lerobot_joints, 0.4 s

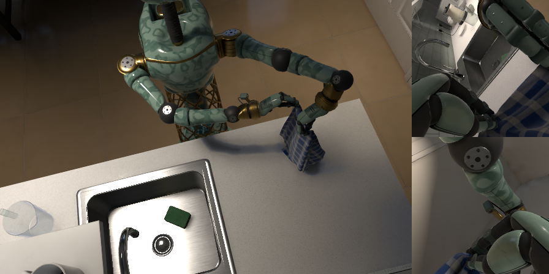R joints 84 -21 95 58 52 -8 -150, 361 324 1174, 12 87 -47, 7 46 88, 0, tips 11 32 105, 18 41 105, 4 43 106. L joints 112 37 118 14 -85 -110 -94, 466 326 1177, 24 4 -97, -17 98 0, 0, tips 15 -33 105, 18 -44 106, 4 -38 104. Torso joints 750. Camera 874 36 2182, -42 -1 -91, 21 97 -11
{"right_j1.pos": 83.7, "right_j2.pos": -20.6, "right_j3.pos": 94.7, "right_j4.pos": 58.2, "right_j5.pos": 51.6, "right_j6.pos": -7.5, "right_j7.pos": -150.0, "right_grip.pos": 0, "right_thumb_x.pos": 10.7, "right_thumb_y.pos": 32.2, "right_thumb_z.pos": 104.5, "right_index_x.pos": 18.0, "right_index_y.pos": 40.8, "right_index_z.pos": 105.1, "right_middle_x.pos": 3.7, "right_middle_y.pos": 42.9, "right_middle_z.pos": 106.3, "left_j1.pos": 112.3, "left_j2.pos": 36.6, "left_j3.pos": 117.6, "left_j4.pos": 14.2, "left_j5.pos": -84.6, "left_j6.pos": -109.7, "left_j7.pos": -94.4, "left_grip.pos": 0, "left_thumb_x.pos": 15.0, "left_thumb_y.pos": -32.6, "left_thumb_z.pos": 105.3, "left_index_x.pos": 18.4, "left_index_y.pos": -43.6, "left_index_z.pos": 105.9, "left_middle_x.pos": 3.6, "left_middle_y.pos": -38.2, "left_middle_z.pos": 104.0, "t1.pos": 750.3}

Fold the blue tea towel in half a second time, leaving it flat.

{"right_j1.pos": 83.3, "right_j2.pos": -20.6, "right_j3.pos": 94.9, "right_j4.pos": 58.3, "right_j5.pos": 51.4, "right_j6.pos": -7.3, "right_j7.pos": -150.3, "right_grip.pos": 0, "right_thumb_x.pos": 17.4, "right_thumb_y.pos": 65.7, "right_thumb_z.pos": 86.1, "right_index_x.pos": 14.6, "right_index_y.pos": 18.5, "right_index_z.pos": 92.2, "right_middle_x.pos": 4.3, "right_middle_y.pos": 29.6, "right_middle_z.pos": 98.7, "left_j1.pos": 109.5, "left_j2.pos": 38.0, "left_j3.pos": 126.4, "left_j4.pos": 19.3, "left_j5.pos": -91.1, "left_j6.pos": -110.5, "left_j7.pos": -91.7, "left_grip.pos": 1, "left_thumb_x.pos": 17.4, "left_thumb_y.pos": -67.6, "left_thumb_z.pos": 85.5, "left_index_x.pos": 15.3, "left_index_y.pos": -19.8, "left_index_z.pos": 92.8, "left_middle_x.pos": 4.4, "left_middle_y.pos": -29.9, "left_middle_z.pos": 98.6, "t1.pos": 751.0}
